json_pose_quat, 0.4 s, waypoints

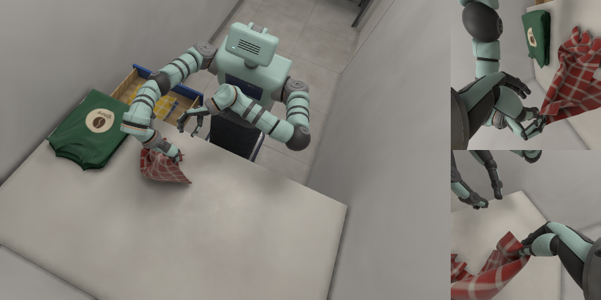R 642 -86 1067, 0 0 -100, -4 100 0, 0, tips 12 39 105, 19 43 106, 4 43 106. L 534 -81 1093, 85 5 -53, -5 100 0, 30, tips 13 -18 104, 18 -60 105, 3 -61 105. Base. Camera 937 171 1898, -44 -11 -89, -42 90 10
{"right": {"position": [0.642, -0.086, 1.067], "rotation": [0.000, 0.018, -1.000, 0.001], "gripper": 0.000, "thumb": [0.012, 0.039, 0.105], "index": [0.019, 0.043, 0.106], "middle": [0.004, 0.043, 0.106]}, "left": {"position": [0.534, -0.081, 1.093], "rotation": [0.485, -0.024, 0.874, 0.013], "gripper": 0.030, "thumb": [0.013, -0.018, 0.104], "index": [0.018, -0.060, 0.105], "middle": [0.003, -0.061, 0.105]}, "base": [0.000, 0.000, 0.000]}

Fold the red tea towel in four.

{"right": {"thumb": [0.019, 0.079, 0.080], "index": [0.015, 0.017, 0.090], "middle": [0.004, 0.029, 0.097]}, "left": {"position": [0.539, -0.078, 1.086], "rotation": [0.519, -0.007, 0.855, -0.003], "gripper": 0.034, "thumb": [0.013, -0.016, 0.104], "index": [0.018, -0.062, 0.105], "middle": [0.003, -0.063, 0.105]}}
